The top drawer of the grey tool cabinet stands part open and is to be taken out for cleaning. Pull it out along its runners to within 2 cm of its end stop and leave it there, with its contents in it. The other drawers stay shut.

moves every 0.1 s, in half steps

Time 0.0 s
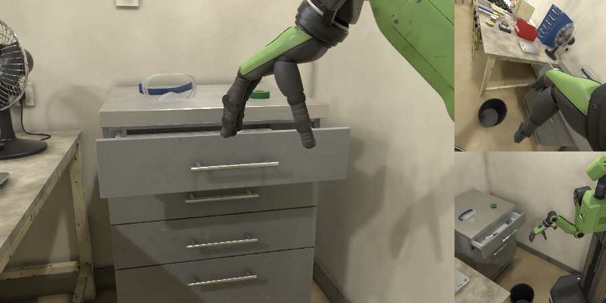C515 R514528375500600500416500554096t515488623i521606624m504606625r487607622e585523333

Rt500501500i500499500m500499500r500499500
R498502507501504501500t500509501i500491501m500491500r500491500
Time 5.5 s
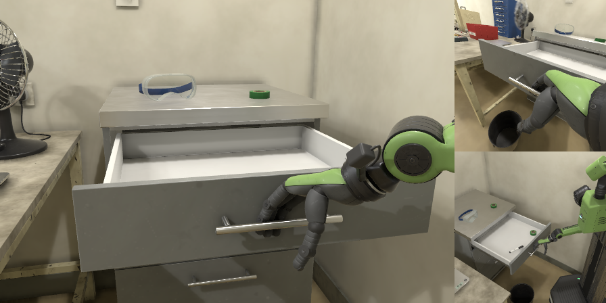C515 R521569376457589487453490588073t515503625i521591625m504591625r488591622e617514325

hold
hold
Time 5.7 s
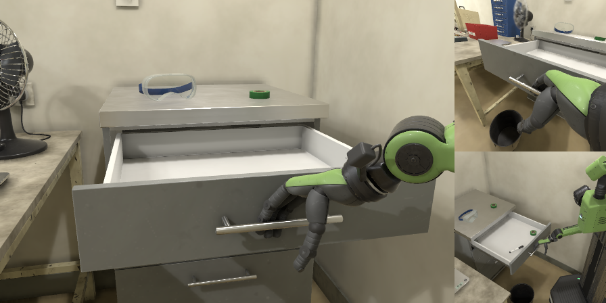C515 R521569375457589487454490588074t515503625i520593625m504591625r488591622e617514325

R501490499501498501500t500491500i501502502m500509500r500509500
R501482501504498502500t500485499i501507502m500516500r500512500
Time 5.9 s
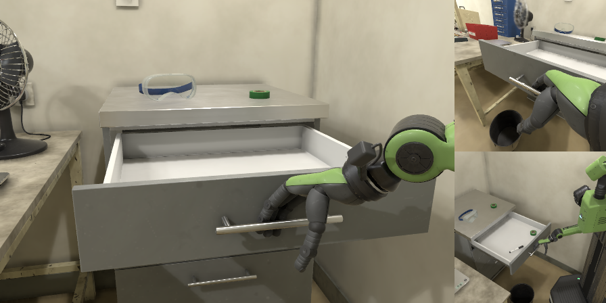C515 R521568375457589487453490588083t515498625i520596626m504595626r487596622e617514325

R501470501504498504500i501506501m500514500
R501462499i501506499r500508500
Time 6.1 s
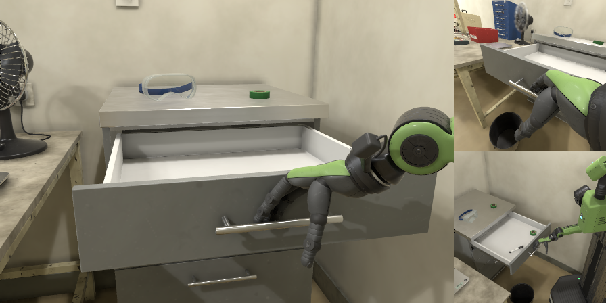C515 R521564375455589488453488587096t515490623i521600626m504605626r488603622e618514325

R501454499501500504500i500506498m500504499
R502444496501500504500
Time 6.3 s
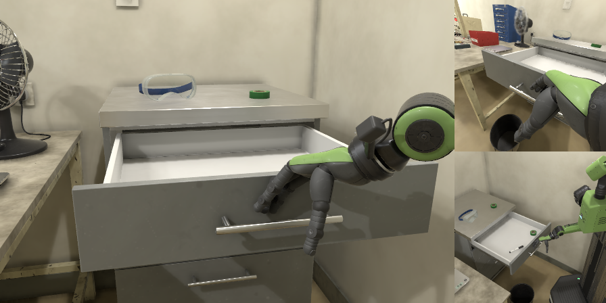C515 R521559375454588488453487587096t515488623i521602626m504606625r487606622e620513325

R502432493501498504500t500499500m500503499r500503499
R503426489m500501500r500501499
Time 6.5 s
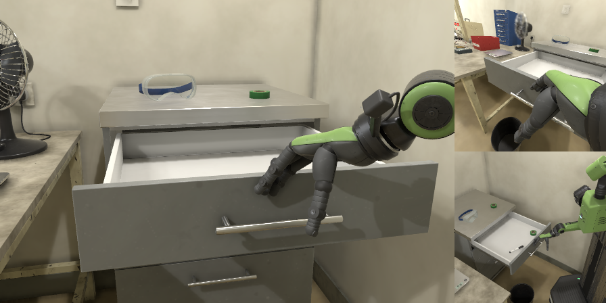C515 R521551374453587489453486587096t515488623i521602626m504608625r487607622e622512325

R503428486m500499500
R503434486
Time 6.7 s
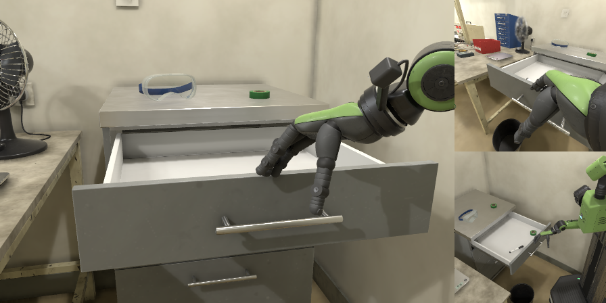C515 R522543373453587489453486587096t515487623i521602626m504607625r487607621e623511325

R503444486500500503500
R502454487
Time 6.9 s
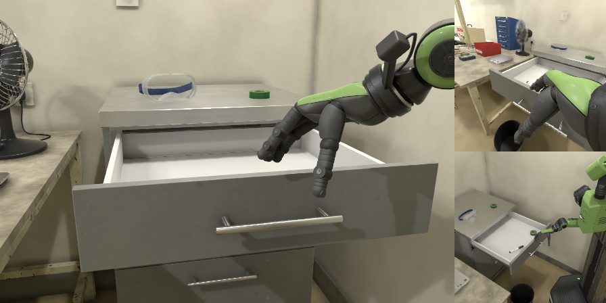C515 R522538371452587489453485587096t515488623i521602626m504607625r487607621e623511325

R502474493
R500492497
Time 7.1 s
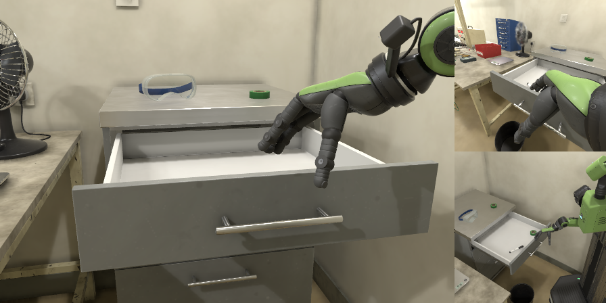C515 R522535371452587489453485587096t515488623i521602626m504607625r487607621e623511324

hold
hold
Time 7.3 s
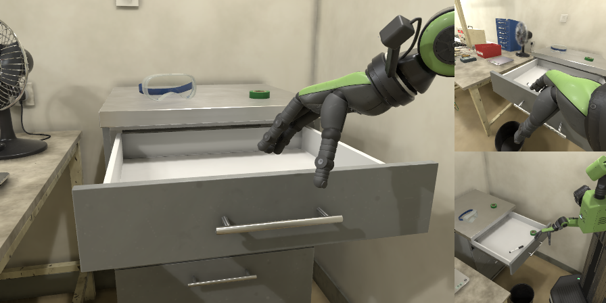C515 R522536371452587489453485587096t515488623i521602626m504607625r487607621e623511324

R501500499
hold
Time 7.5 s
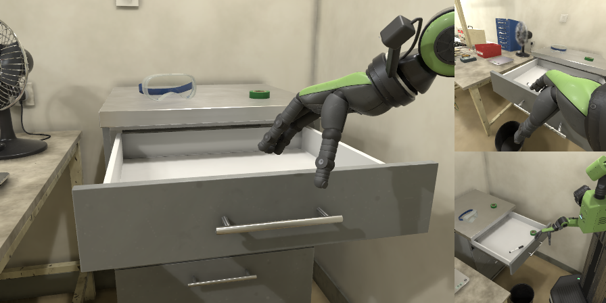C515 R522535371452587489453485587096t515488623i521602626m504607625r487607621e623511324

hold
hold
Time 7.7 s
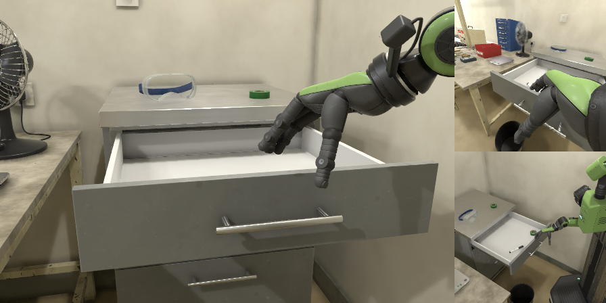C515 R522535371452587489453485587096t515488623i521602626m504607625r487607621e623511324

hold
hold
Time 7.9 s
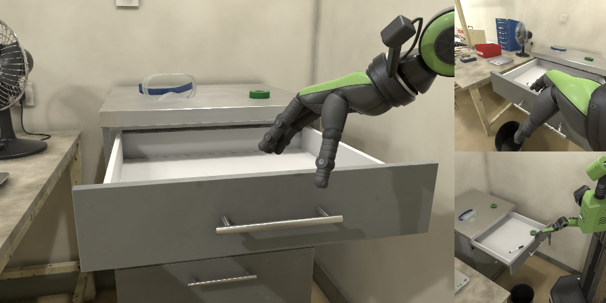C515 R522535371452587489453485587096t515488623i521602626m504607625r487607621e623511324

done
